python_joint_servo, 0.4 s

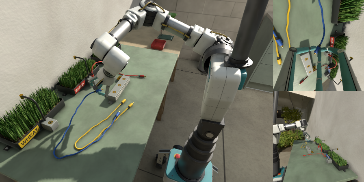R joints 115 6 -99 95 -105 94 -56, 579 70 123, 53 -23 -82, 63 -54 56, 8, tips 0 -15 198, 4 7 196, -5 7 196. Torso joints 272. Base. Camera 175 612 666, 26 -72 -65, -94 -35 2
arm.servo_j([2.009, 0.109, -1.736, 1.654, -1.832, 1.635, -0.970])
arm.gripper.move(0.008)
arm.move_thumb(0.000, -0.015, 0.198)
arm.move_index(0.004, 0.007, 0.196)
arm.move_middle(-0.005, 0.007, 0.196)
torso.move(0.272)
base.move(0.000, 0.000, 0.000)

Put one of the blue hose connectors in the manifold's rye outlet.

arm.servo_j([2.046, 0.160, -1.778, 1.884, -1.938, 1.766, -0.348])
arm.gripper.move(0.000)
arm.move_thumb(0.000, 0.002, 0.193)
arm.move_index(-0.008, -0.004, 0.190)
arm.move_middle(0.008, -0.004, 0.189)
